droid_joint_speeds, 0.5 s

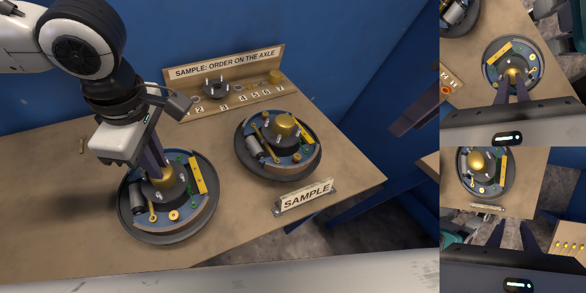R joints 122 79 -101 115 104 -105 21, 358 -380 239, 0 0 -100, 30 -96 0, 41. L joints 103 36 -94 123 100 -87 -16, 344 107 162, 1 0 -100, -98 22 -1, 16. Torso joints 368. Base. Head -4 54. Camera 140 -5 508, 58 -4 -81, -7 -100 0

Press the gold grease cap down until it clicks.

[0.01, 0.01, 0.01, 0.02, 0.01, -0.01, 0.01, 0.68, 0.10, 0.09, 0.10, 0.02, 0.15, -0.11, -0.05, 0.87, 0.000, 0.000, 0.000, 0.000, 0.00, 0.00]
